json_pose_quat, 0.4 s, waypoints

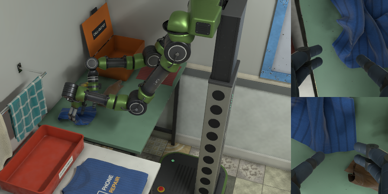R 587 144 61, 10 0 -99, 57 -82 6, 48, tips 0 -34 145, 12 32 147, -12 32 147. L 607 288 66, 14 0 -99, -17 -98 -3, 56, tips 0 37 146, 12 -37 147, -12 -36 147. Base. Camera -278 1647 1401, 27 -75 -60, -94 -34 1
{"right": {"position": [0.587, 0.144, 0.061], "rotation": [0.015, 0.952, 0.302, 0.050], "gripper": 0.048, "thumb": [0.000, -0.034, 0.145], "index": [0.012, 0.032, 0.147], "middle": [-0.012, 0.032, 0.147]}, "left": {"position": [0.607, 0.288, 0.066], "rotation": [0.008, -0.994, 0.087, -0.069], "gripper": 0.056, "thumb": [0.000, 0.037, 0.146], "index": [0.012, -0.037, 0.147], "middle": [-0.012, -0.036, 0.147]}, "base": [0.000, 0.000, 0.000]}

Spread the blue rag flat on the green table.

{"right": {"position": [0.589, 0.144, 0.052], "rotation": [0.012, 0.952, 0.302, 0.040], "gripper": 0.049, "thumb": [0.000, -0.034, 0.146], "index": [0.012, 0.032, 0.146], "middle": [-0.012, 0.032, 0.146]}, "left": {"position": [0.606, 0.288, 0.057], "rotation": [0.006, -0.990, 0.124, -0.063], "gripper": 0.055, "index": [0.012, -0.036, 0.147]}}
